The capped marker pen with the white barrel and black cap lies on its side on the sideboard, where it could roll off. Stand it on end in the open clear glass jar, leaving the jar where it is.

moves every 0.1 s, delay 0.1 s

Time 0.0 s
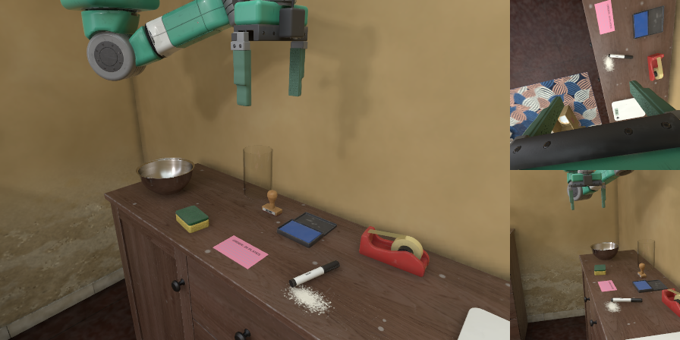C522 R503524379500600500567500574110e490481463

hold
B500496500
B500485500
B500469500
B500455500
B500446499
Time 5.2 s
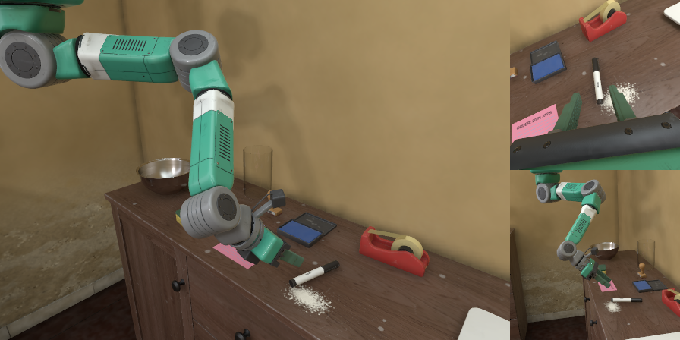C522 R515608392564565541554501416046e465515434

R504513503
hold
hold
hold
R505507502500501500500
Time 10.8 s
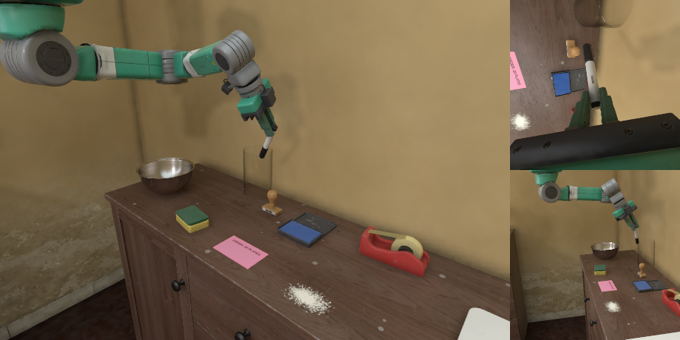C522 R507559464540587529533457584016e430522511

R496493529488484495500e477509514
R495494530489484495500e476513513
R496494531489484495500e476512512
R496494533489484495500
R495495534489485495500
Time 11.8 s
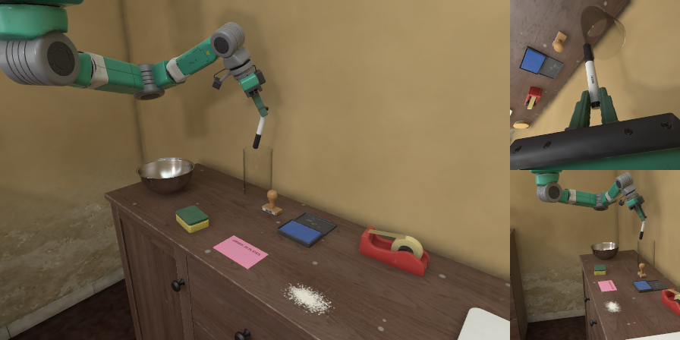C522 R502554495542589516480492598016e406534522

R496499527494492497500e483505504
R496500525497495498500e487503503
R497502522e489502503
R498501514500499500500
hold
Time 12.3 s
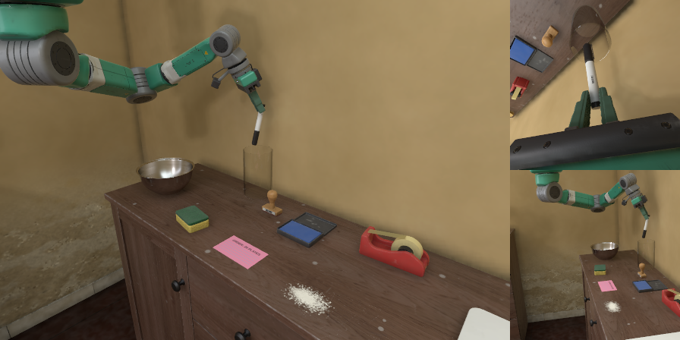C522 R500554508544589514470500595016e399537523

hold
hold
R505513502
R510527503
R510541502
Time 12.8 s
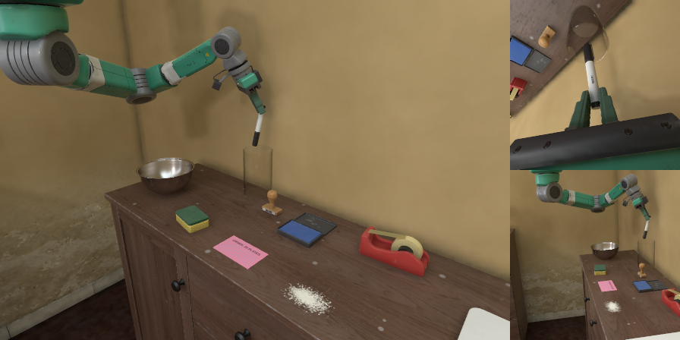C522 R501558509544589514469500595016e398537523

R506547501e494525492
R502549501e491525492
R500545500e490521493
R500541500e492520493
R499536500e493518493
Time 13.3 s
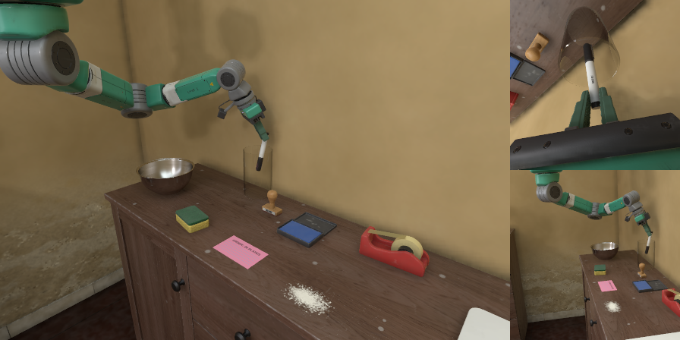C522 R503580509544589514470500595016e396549519

R500532500e494516493
R500528500e495513494
R500525500e496511495
R499521500
R500516500
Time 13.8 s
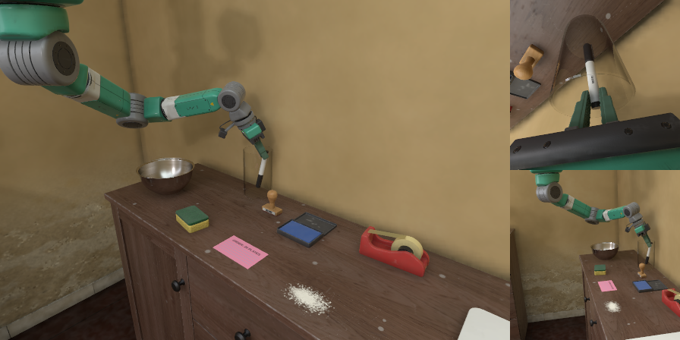C522 R503595509544589515469500595016e394556516

R500512500
R500507500
hold
hold
R500501500499500500514
hold
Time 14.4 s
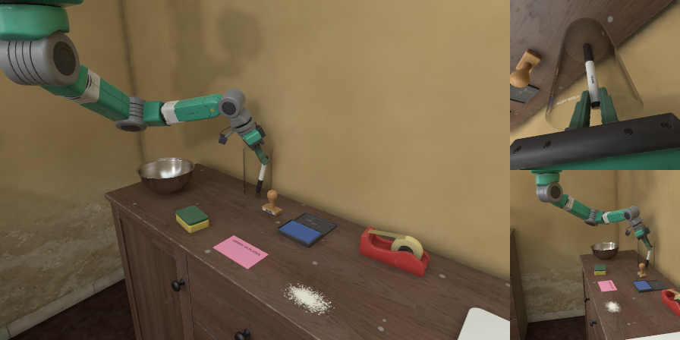C522 R503599509544589515470499595016e393559515

hold
hold
R498495499
R496487498
R494476498
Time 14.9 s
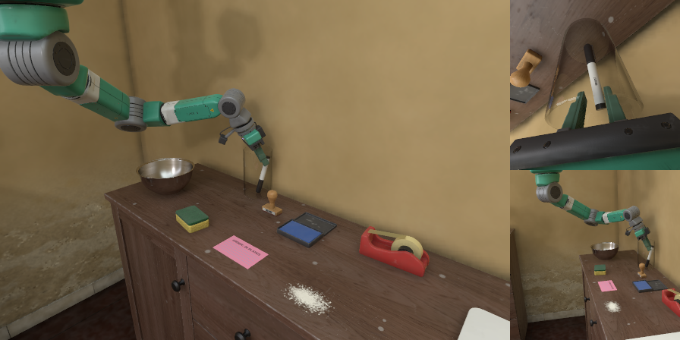C522 R503599509544589514470500595030e393559515

R494467499e500484509
R495459499
R496455499
R497454499
R499456500e508477509
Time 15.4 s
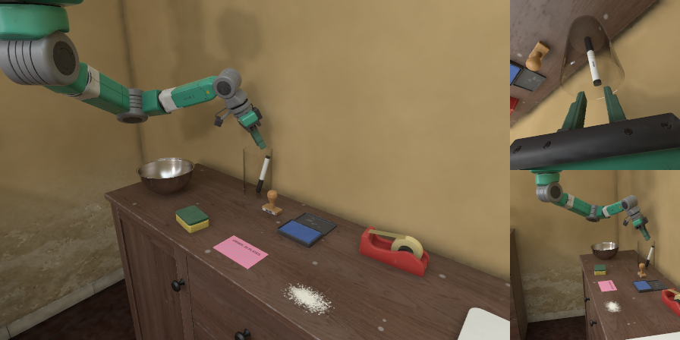C522 R500582508544589514469500595030e393552519

R500461500500500500516e508477508
R500467500
R500477500
R500489500
hold
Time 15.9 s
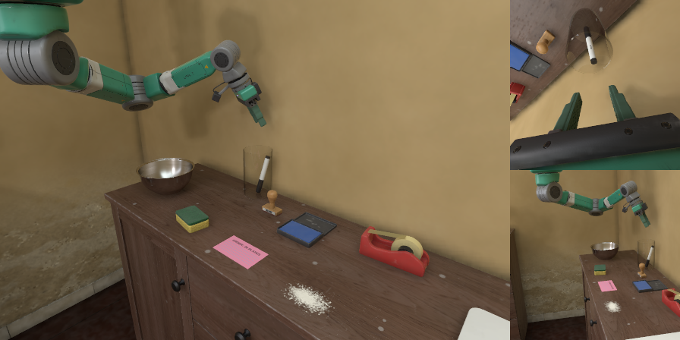C522 R500564508544589514469500595046e396542522

hold
hold
hold
hold
hold
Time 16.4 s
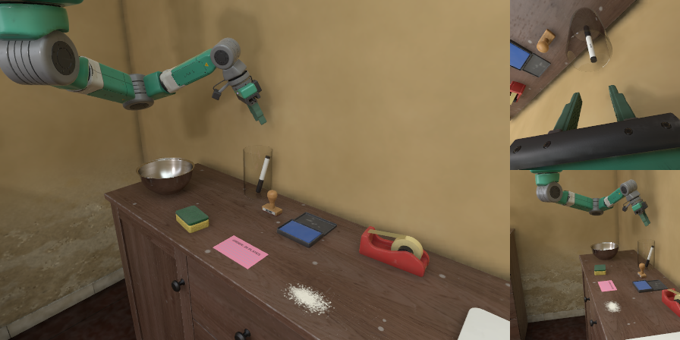C522 R500563508544589514469500595046e396542522

hold
hold
hold
hold
hold
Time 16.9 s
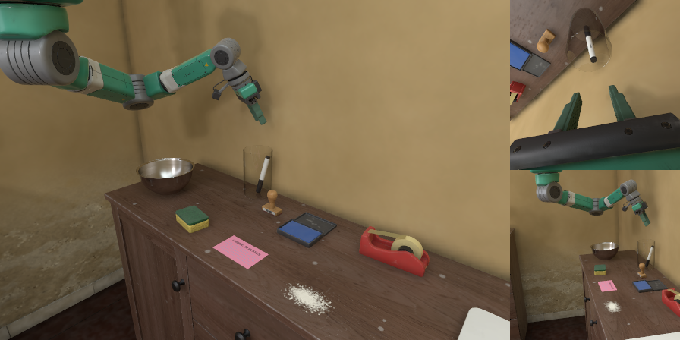C522 R500563508544589514469500595046e396542522

done
